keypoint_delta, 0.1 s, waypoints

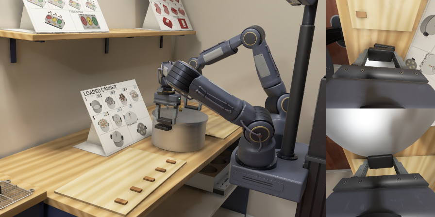R 183 458 1823, 0 100 1, -89 -1 46, 70. L 43 458 1555, 0 100 0, -89 0 46, 70. Base. Camera 613, 2 25 97, 100 -7 0

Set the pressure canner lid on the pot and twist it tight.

R514507493484498497516500497 L487507507517499500484499501 B500500500
